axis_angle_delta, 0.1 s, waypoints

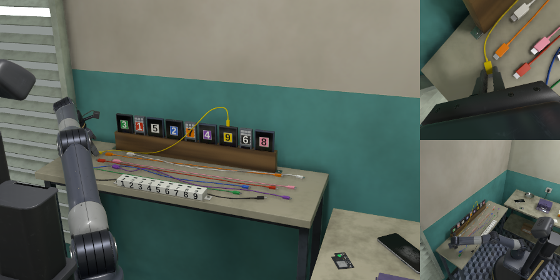R 641 363 865, 36 -21 -91, -50 -87 0, 15. Base. Camera -868 -686 1639, 87 32 -38, 34 -94 -2

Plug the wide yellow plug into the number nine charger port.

position: -4.2 0.0 0.2; rotation: -0.55 -0.82 -0.15 0.7; gripper: 0.0
base: 0.0 0.0 0.0
